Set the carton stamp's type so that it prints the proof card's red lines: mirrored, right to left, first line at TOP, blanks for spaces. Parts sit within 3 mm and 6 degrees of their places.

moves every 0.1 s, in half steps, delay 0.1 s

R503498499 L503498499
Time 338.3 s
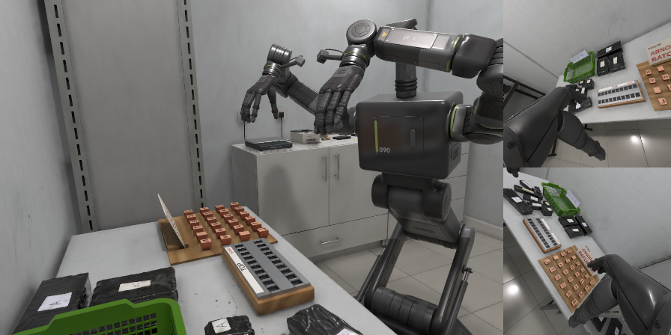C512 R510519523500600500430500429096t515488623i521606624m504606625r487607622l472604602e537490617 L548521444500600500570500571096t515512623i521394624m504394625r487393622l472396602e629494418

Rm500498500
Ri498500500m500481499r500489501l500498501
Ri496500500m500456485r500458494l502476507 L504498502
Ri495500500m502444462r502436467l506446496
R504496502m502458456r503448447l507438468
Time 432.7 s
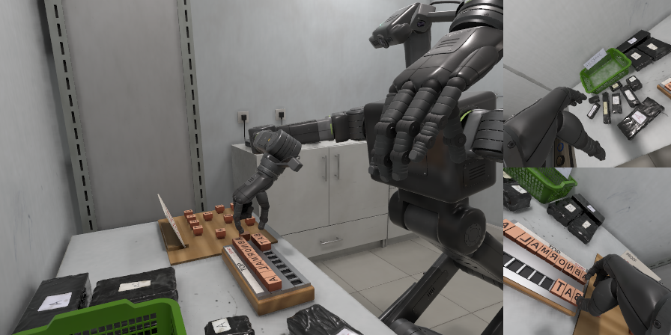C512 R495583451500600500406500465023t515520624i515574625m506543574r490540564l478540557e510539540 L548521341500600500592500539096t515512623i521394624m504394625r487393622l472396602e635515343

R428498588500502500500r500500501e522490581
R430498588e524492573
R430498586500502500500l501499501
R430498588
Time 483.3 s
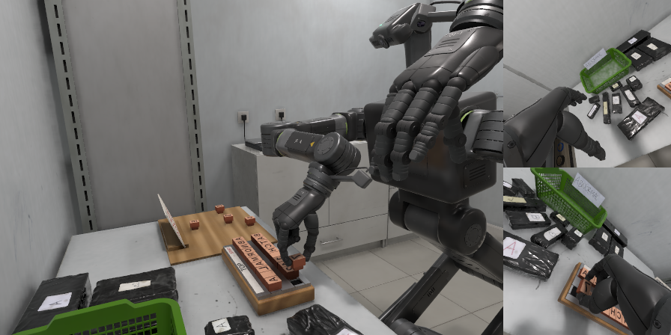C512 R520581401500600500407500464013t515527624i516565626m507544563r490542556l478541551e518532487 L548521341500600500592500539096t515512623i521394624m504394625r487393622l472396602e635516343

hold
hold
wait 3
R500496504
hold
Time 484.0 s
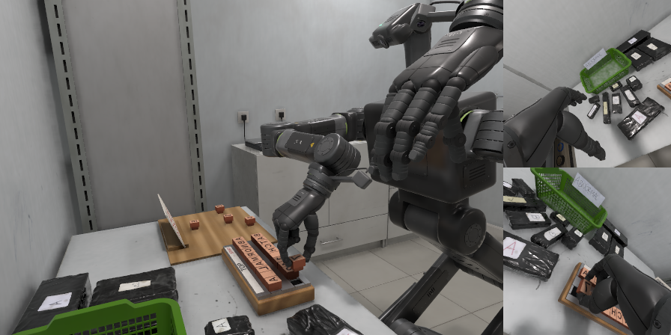C512 R520581402500600500407500464013t515527624i516565626m507544563r490542556l478541551e518532487 L548521341500600500592500539096t515512623i521394624m504394625r487393622l472396602e635516343

hold
R500498502
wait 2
R500514504500502500500
R500530504500504500500
R500536504
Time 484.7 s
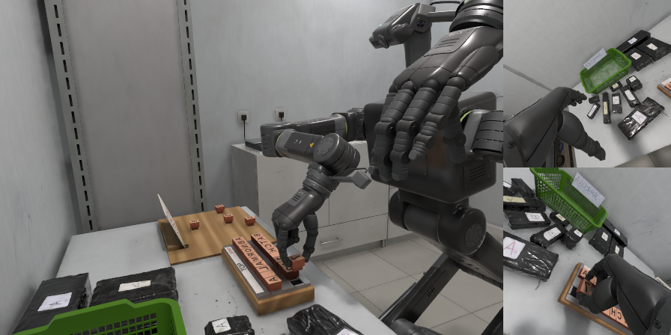C512 R520582402500600500407500464013t515527624i516565626m507544563r490542556l478541551e518533487 L548520341500600500592500539096t515512623i521394624m504394625r487393622l472396602e635516343

R500530504t501509498i501491497r500501500l500501500
R500524504t500503499i500497499l500501500
R500520504t500499500i500501500r500499500l500499500
R500512504t500499500i500501500r500499500l500499500
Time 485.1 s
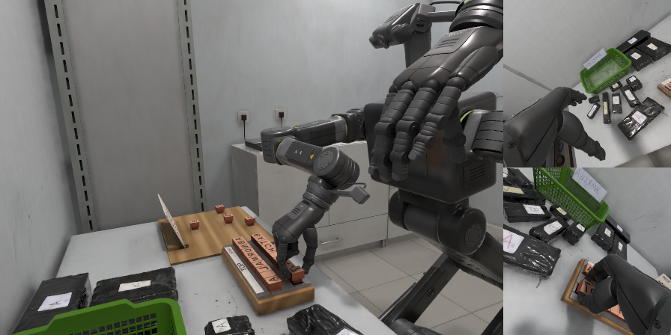C512 R519589402500600500406500465013t515527624i515566625m507544563r490542556l478542551e519536487 L548521341500600500592500539096t515512623i521394624m504394625r487393622l472396602e635516343

R500506504t500499500i500502500
Rt500498500i500502500
R502494502t500495500i500506500m500500502r500500501l501500501
R502472502t500494500m500499506r500499502l501498503
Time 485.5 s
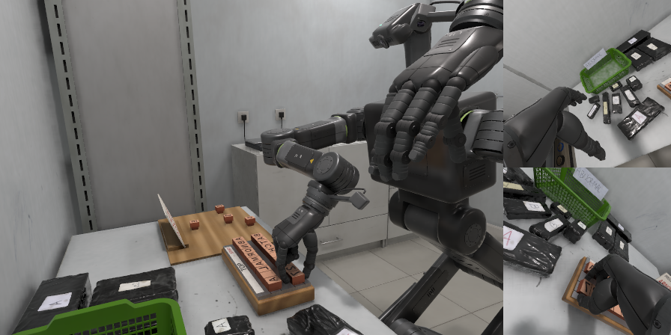C512 R519591402500600500406500465016t515525624i515568625m507544563r490541556l478541551e519538487 L548521341500600500592500539096t515512623i521394624m504394625r487393622l472396602e635516343

R500450504t500497500i500503500r500499505l501499505e498470496
R496434512t500494500i500506500m500500506e494460506
R489434526t500489500i500511500m500500506l500500502
R475460551t500484500i500515500r500500502l500500502
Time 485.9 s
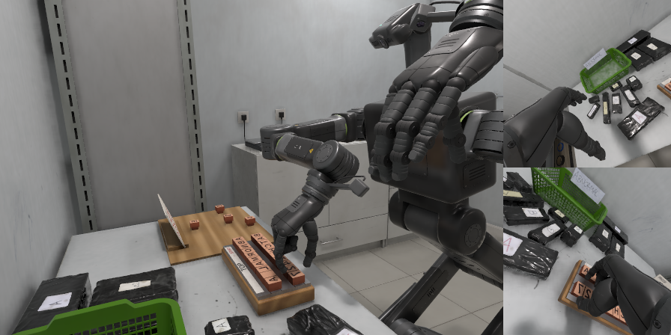C512 R519583403500600500406500465024t515520624i515573625m507544569r490540561l479540555e518533488 L548521341500600500592500539096t515512623i521394624m504394625r487393622l472396602e635516343

R460490573t500482500i500517500r500500502
R452492587t500482500i500517500r500500502
R452474589500498500500t500482499i500517498r500500502l500500502e472484589
R454460589i500512498m500500501r500500502e478474588
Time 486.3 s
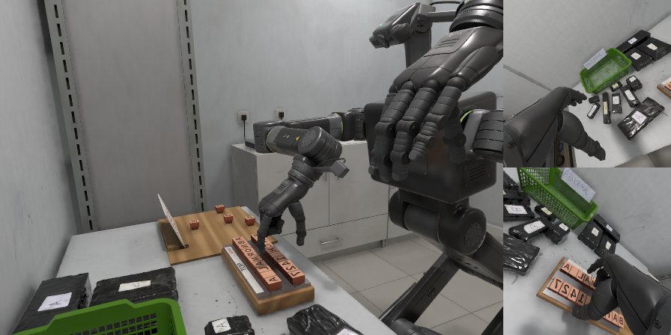C512 R512578415500600500406500465055t515499624i515594626m507543573r490540563l478539557e512531501 L548521341500600500592500539096t515512623i521394624m504394625r487393622l472396602e635515343

R454456589r500500502e482474590
R454456589r500500502l501500501
R452456589502498500500
R452456587
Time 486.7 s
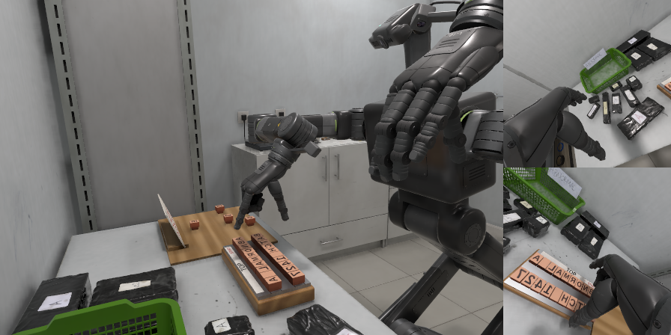C512 R502571432500600500406500465072t515487623i515606624m507543574r490540565l478539559e508527519 L548521341500600500592500539096t515512623i521394624m504394625r487393622l472396602e635516343

R456460583
R469470561
R485482534
R496492512e502492512
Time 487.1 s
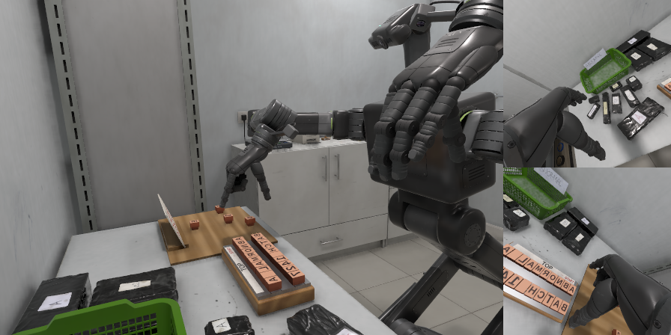C512 R494563447500600500407500464073t515487623i515606624m507543574r490540566l479539559e508525535 L548520341500600500592500539096t515512623i521394624m504394625r487393622l472396602e635516343

hold
hold
R500500504
hold
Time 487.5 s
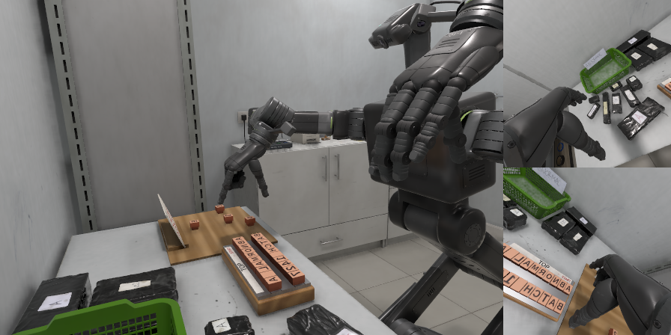C512 R493562448500600500407500464073t515487623i515606624m507543574r490540566l479539559e509523536 L548521341500600500592500539096t515512623i521394624m504394625r487393622l472396602e635516343

hold
hold
hold
hold
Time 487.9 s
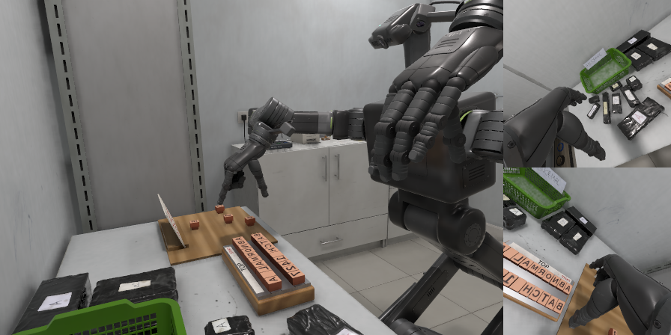C512 R493563449500600501407500464073t515487623i515606624m507543574r490540566l479539559e509524537 L548521341500600500592500539096t515512623i521394624m504394625r487393622l472396602e635516343

R502498502
hold
hold
hold
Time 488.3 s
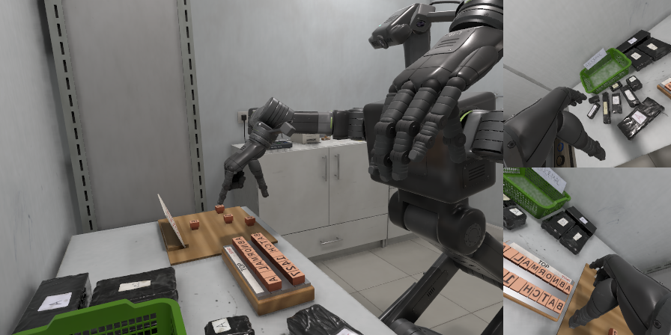C512 R493563448500600501407500464073t515487623i515606624m507543574r490540566l479539559e509524536 L548521341500600500592500539096t515512623i521394624m504394625r487393622l472396602e635516343

done
